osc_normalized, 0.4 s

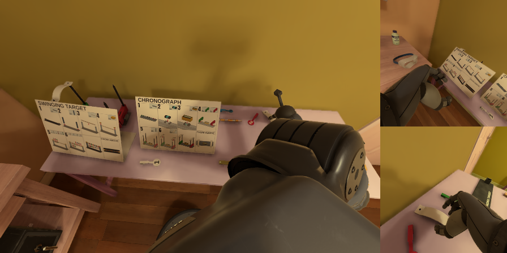R 204 -739 67, 39 -19 -90, -45 -89 0, 30, tips 15 15 124, 16 78 125, 6 43 74, -10 40 66, -21 40 59. L 428 331 277, 20 -79 -58, -97 -25 1, 38, tips 15 -20 124, 24 -73 126, 6 -73 125, -10 -40 66, -21 -39 59. Base. Head -40 54. Camera 105 -47 710, 44 -37 -81, -64 -76 0

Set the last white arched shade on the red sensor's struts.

[-0.059, -0.049, -0.048, -0.020, -0.031, -0.054, 0.37, 0.000, 0.000, 0.000, 0.000, 0.000, 0.000, 0.000, 0.000, 0.000, 0.000, 0.000, 0.000, 0.000, 0.000, 0.000, 0.000, 0.000, 0.000, 0.000, 0.000, 0.000, 0.21, 0.000, 0.000, 0.000, 0.000, 0.000, 0.000, 0.000, 0.000, 0.000, 0.000, 0.000, 0.000, 0.000, 0.000, 0.000, 0.000, 0.000, 0.000, 0.000, 0.000]
